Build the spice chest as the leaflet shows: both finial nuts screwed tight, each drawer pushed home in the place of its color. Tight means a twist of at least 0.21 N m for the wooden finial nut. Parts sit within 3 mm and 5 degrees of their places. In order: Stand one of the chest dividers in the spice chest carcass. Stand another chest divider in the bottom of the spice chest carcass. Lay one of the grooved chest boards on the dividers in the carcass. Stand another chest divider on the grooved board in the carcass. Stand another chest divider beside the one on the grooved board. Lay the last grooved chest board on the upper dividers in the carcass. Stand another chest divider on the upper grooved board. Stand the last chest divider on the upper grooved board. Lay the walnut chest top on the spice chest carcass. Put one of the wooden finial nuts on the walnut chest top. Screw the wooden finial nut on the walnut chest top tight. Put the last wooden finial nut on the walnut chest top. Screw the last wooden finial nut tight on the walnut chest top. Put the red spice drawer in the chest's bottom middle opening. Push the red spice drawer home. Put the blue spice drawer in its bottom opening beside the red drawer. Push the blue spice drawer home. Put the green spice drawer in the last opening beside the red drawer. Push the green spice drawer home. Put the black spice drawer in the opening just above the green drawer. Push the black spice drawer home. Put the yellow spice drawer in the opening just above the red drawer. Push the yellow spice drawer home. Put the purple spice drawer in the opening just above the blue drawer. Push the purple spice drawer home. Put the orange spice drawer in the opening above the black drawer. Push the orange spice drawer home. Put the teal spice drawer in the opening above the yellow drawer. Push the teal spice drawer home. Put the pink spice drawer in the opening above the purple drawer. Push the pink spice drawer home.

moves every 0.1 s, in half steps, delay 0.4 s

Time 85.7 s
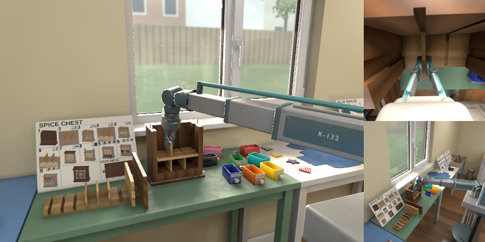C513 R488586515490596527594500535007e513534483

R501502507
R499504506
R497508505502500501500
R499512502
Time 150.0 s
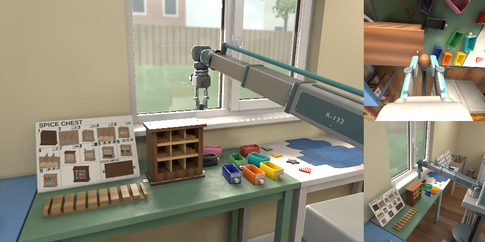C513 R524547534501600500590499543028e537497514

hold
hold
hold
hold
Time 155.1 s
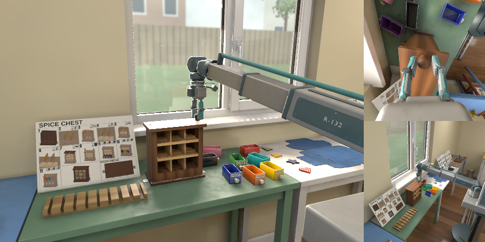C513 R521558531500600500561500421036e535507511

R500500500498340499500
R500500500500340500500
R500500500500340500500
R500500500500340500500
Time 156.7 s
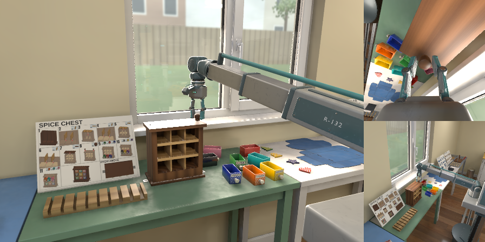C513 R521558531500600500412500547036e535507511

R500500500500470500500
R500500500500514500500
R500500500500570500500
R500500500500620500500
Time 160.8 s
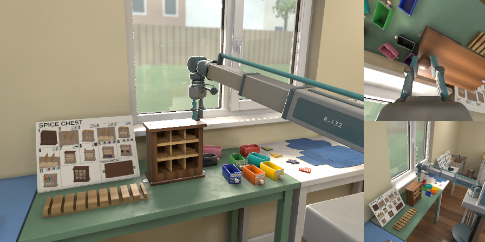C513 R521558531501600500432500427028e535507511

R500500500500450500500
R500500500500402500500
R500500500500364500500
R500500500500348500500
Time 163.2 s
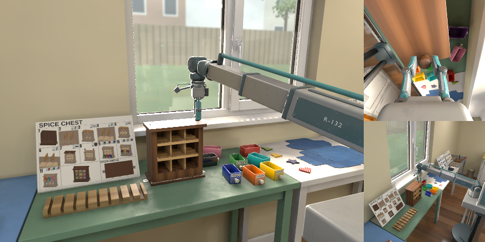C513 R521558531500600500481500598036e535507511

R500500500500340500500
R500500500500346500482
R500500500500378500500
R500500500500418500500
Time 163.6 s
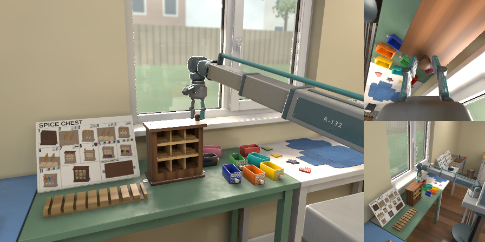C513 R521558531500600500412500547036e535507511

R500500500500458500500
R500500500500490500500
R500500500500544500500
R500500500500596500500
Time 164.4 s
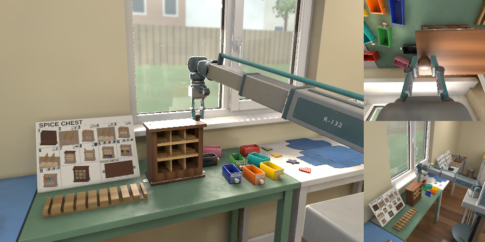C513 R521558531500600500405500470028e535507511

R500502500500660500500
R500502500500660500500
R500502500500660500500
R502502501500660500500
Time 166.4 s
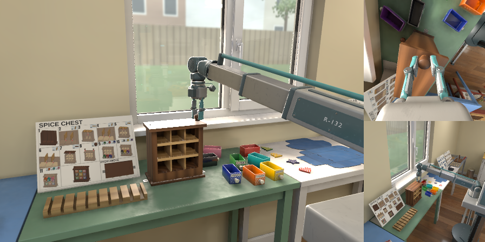C513 R521558531500600500558500419028e535507512

R498502499500620500500
R498502499500582500500
R498502499500544500500
hold
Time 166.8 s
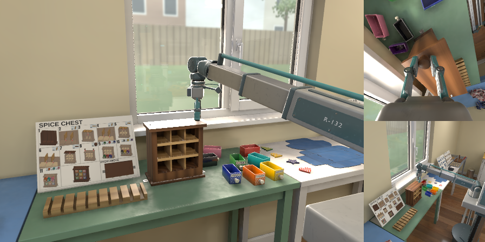C513 R521558531500600500473500404028e535507511

hold
hold
hold
R500502500500500500510
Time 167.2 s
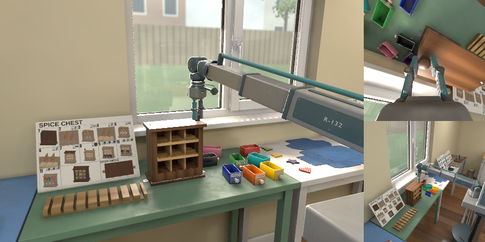C513 R521558531500600500433500426028e535507511

R500502500500500500508
hold
hold
R500500500500490500500
R500500500500450500500
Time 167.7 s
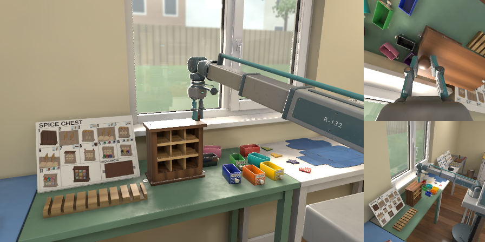C513 R521558531500600500431500427028e535507511

R500500500500402500500
R500500500500364500500
R500500500500348500500
R500500500500342500500
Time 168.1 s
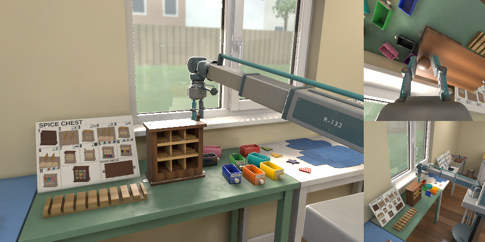C513 R521559531500600500432500427036e535507511

R500500500500340500500
R500500500498340499500
R499500502498340499500
R499500502498340499500
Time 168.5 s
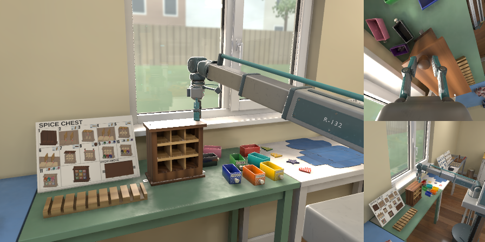C513 R521559531500600500488500401036e535507511

R500500500500340500500
R500500500500342500500
R500500500500342500500
R500500500500342500500
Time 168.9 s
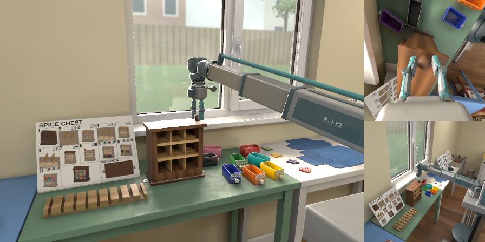C513 R521559531500600500570500428036e535507511

R500500500500340500500
R500500500500340500500
R500500500500340500500
R500500500500340500500
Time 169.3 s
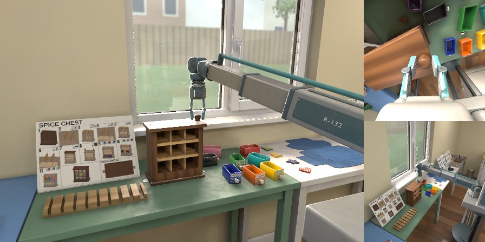C513 R521559531500600500600500509036e535507511

R500500500500340500500
R500500500501340498500
R500500500501342498500
R500500500501342498500
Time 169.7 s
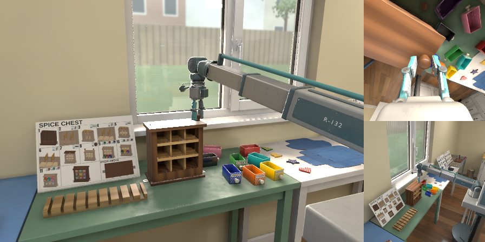C513 R521559531500600500555500583036e535507511

R500500500498340499500
R500500500498340499500
R500500500498340499500
R500500500500340500500
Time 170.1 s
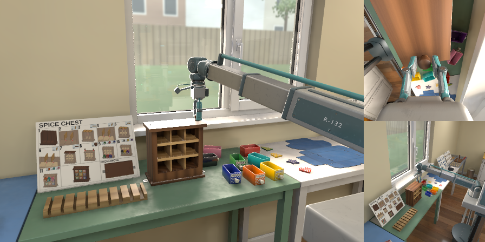C513 R521559531500600500470500595036e535507511

R500500500500348500482
R500500500500380500500
R500500500500418500500
R500500500500456500500
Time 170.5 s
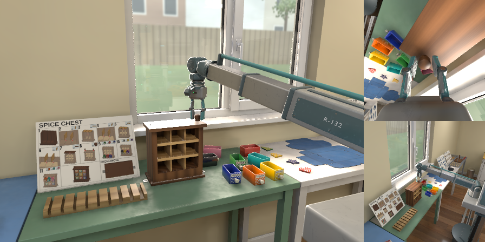C513 R521559531500600500407500536036e535507512

R500500500500488500500
R500500500500544500500
R500500500500596500500
R500500500500636500500
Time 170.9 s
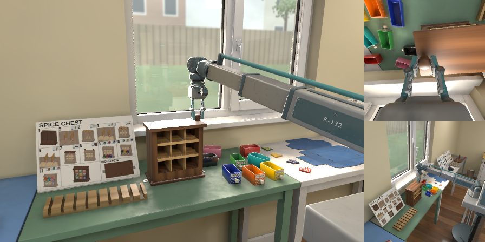C513 R521559531501600500406501465029e535507511

R500500500502652501500
R500500500502658501500
R500500500502660501500
R500500500502660501500
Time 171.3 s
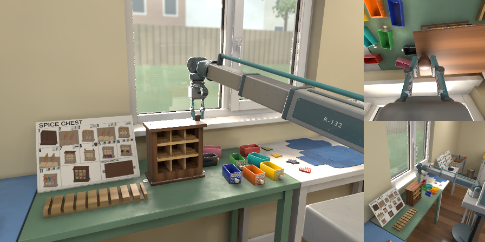C513 R521559531501600500403501478028e535507511

R500500500502660501500
R500500500502660501500
R500500500502660501500
R501500498502660501500
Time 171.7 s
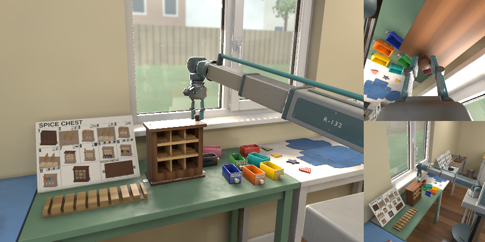C513 R520559531501600500420500559028e535507511

R501500498502660501500
R501500498502658501500
R501500498503658499500
R501500498501660498500
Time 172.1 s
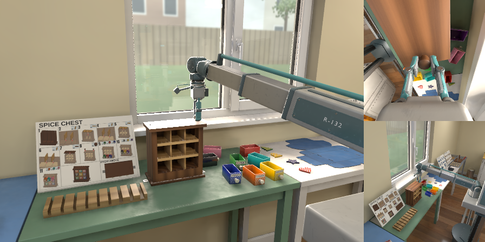C513 R520559531501600500496500600028e535507512

R501500498501660498500
R501500498501660498500
R501500498501660498500
R501500498501660498500
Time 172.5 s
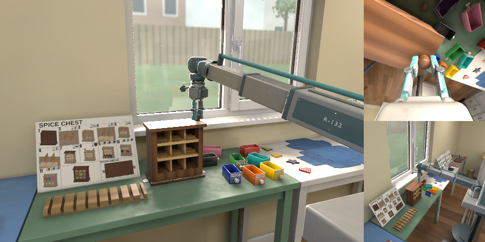C513 R520559531500600500575500566028e535507512

R501500498500660500500
R501500498500660500500
R501500498500660500500
R498500499500660500500
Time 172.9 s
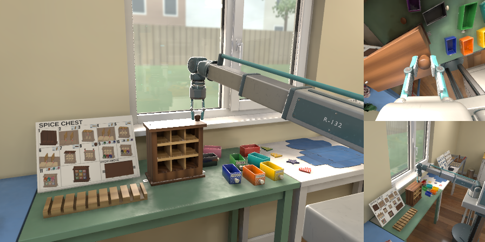C513 R521559531500600500599500483028e535508511

R498500499500658500500
R500500500500658500500
R500500500500652500500
R500500500500622500500
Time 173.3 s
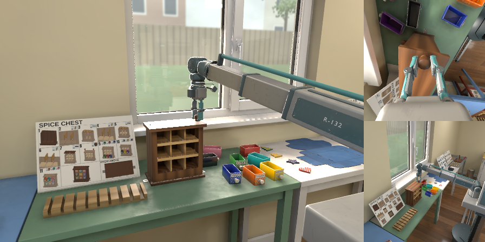C513 R521559531500600500548500412028e535508511

R500500500500582500500
R500500500500544500500
hold
hold
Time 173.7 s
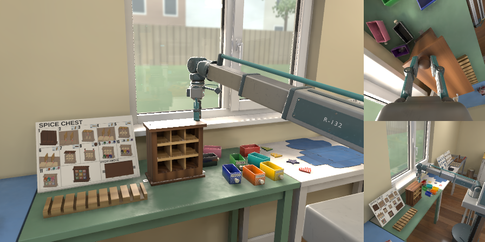C513 R521559531500600500463500407028e535508511

hold
hold
R500500500500500500510
R500500500500500500508
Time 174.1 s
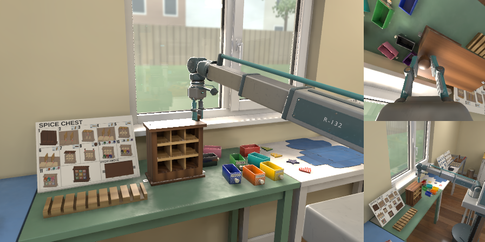C513 R521559531500600500432500426028e535508512

hold
hold
R500500500500492500500
R500500500500450500500
R500500500500402500500
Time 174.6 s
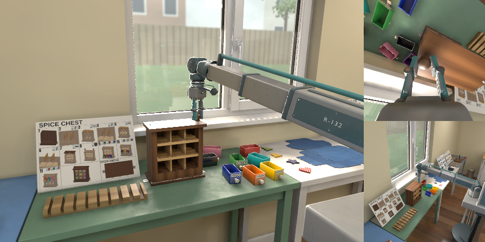C513 R521559531500600500432500427031e535508512

R500500500500364500500
R500500500500348500500
R500500500500344500500
R500500500500342500500
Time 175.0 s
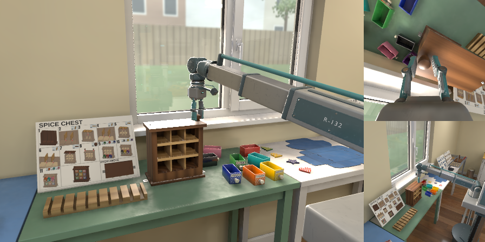C513 R521559531500600500437500423036e535508512

R500500500500340500500
R500500500498340499500
R500500500498340499500
R500500500498340499500
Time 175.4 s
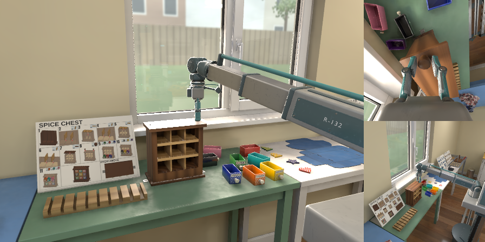C513 R521559531500600500510500401036e535508511

R500500500500340500500
R500500500500342500500
R500500500500342500500
R500500500500342500500
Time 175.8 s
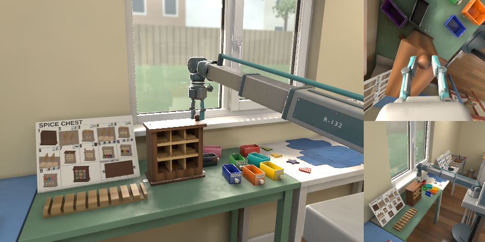C513 R521559531500600500584500446036e535508511

R500500500500340500500
R500500500500340500500
R500500500498340499500
R500500500498340499500
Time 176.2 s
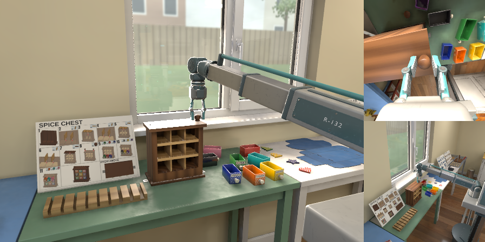C513 R521559531500600500595500531036e535508511

R500500500500340500500
R500500500500340500500
R500500500500340500500
R500500500500342500500
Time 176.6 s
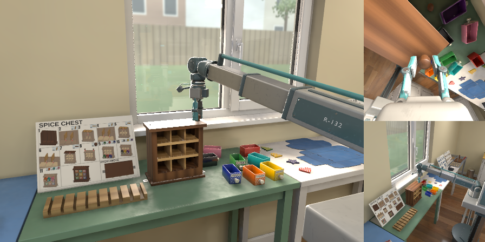C513 R521559531500600500536500593036e535508511

R500500500500342500500
R500500500500342500500
R500500500500340500500
R500500500500346500477
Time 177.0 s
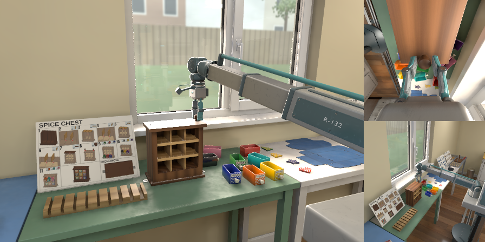C513 R521559531500600500449500586036e535508512

R500500500500378500500
R500500500500418500500
R500500500500458500500
R500500500500490500500
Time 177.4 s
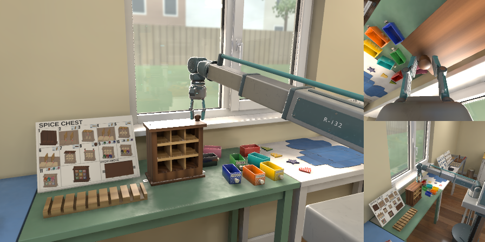C513 R521559531500600500401500515036e535508512

R500500500500544500500
R500500500500596500500
R500500500500634500500
R500500500500652500500
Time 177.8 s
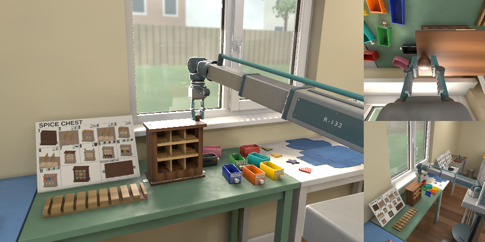C513 R521559531500600500408500460029e535508511

R500500500500658500500
R500500500500660500500
R500500500500660500500
R500502500500660500500
